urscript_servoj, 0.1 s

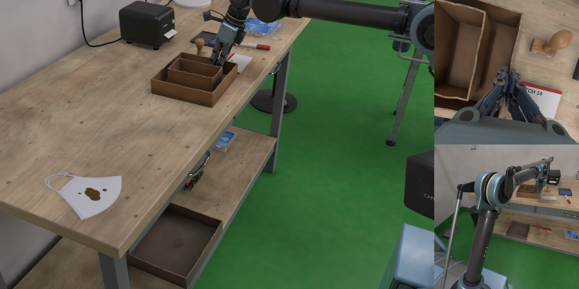R joints -76 35 96 5 71 -18, 461 883 690, -2 33 -94, 100 4 0, 2. Camera -763 350 1345, 74 31 -59, 41 -91 3
servoj([-1.3207, 0.6111, 1.6797, 0.0913, 1.2440, -0.3094])
rq_move(251)

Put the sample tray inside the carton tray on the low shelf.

servoj([-1.3210, 0.6085, 1.6739, 0.0909, 1.2434, -0.3095])
rq_move(255)
